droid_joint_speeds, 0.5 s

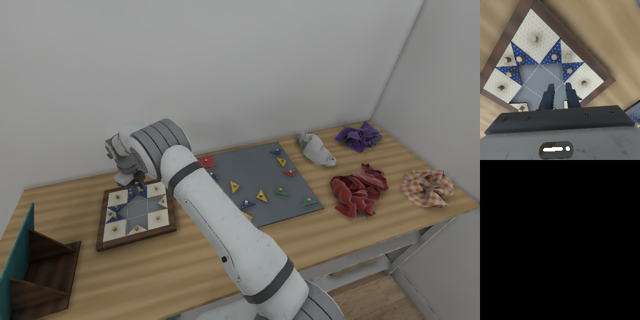R joints -29 59 66 0 53 -18, 665 336 879, 2 2 -100, 73 -68 0, 22. Torso joints 541. Base. Camera 3 126 1577, 70 -21 -68, -29 -96 0

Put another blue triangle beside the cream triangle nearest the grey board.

[0.35, -0.16, 0.33, 0.01, -0.21, 0.19, 0.80, 0.000, 0.000, 0.000, 0.000]
